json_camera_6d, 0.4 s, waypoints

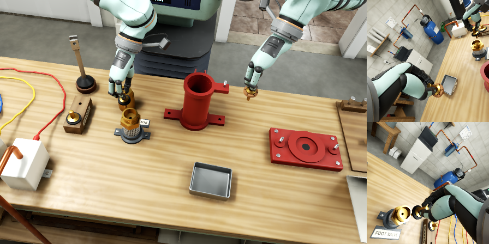R -155 -78 803, -7 58 81, -50 68 -54, 6, tips 13 30 104, 18 48 105, 3 48 105. L 159 -91 698, -7 58 81, 60 -62 50, 5, tips 13 -31 104, 18 -49 105, 3 -47 105. Base. Camera 803, 7 -58 -81
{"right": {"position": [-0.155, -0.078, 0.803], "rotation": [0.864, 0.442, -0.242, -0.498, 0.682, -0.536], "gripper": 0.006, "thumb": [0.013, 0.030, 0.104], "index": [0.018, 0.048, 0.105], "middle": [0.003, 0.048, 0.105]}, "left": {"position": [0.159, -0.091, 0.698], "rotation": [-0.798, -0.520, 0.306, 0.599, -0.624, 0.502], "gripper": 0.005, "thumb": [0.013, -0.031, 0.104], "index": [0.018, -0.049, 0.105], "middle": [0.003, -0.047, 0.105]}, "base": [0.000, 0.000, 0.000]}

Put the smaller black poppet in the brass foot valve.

{"right": {"position": [-0.142, -0.067, 0.806], "rotation": [0.901, 0.382, -0.204, -0.428, 0.713, -0.555], "gripper": 0.000, "thumb": [0.013, 0.033, 0.103], "index": [0.017, 0.047, 0.105], "middle": [0.003, 0.046, 0.105]}, "left": {"position": [0.158, -0.091, 0.697], "rotation": [-0.798, -0.520, 0.306, 0.599, -0.624, 0.502], "gripper": 0.000, "thumb": [0.015, -0.041, 0.100], "index": [0.017, -0.042, 0.103], "middle": [0.004, -0.044, 0.103]}, "base": [0.000, 0.000, 0.000]}
